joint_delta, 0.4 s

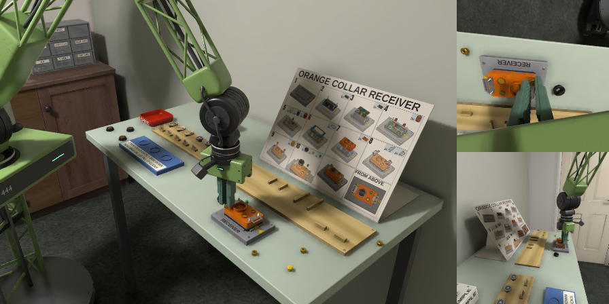R joints -1 39 111 0 30 -78, 799 9 861, 0 0 -100, -98 20 -1, 10. Torso joints 589. Camera 1069 -729 1410, -30 84 -46, 94 33 -1

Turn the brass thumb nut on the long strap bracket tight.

R501501498504506871490
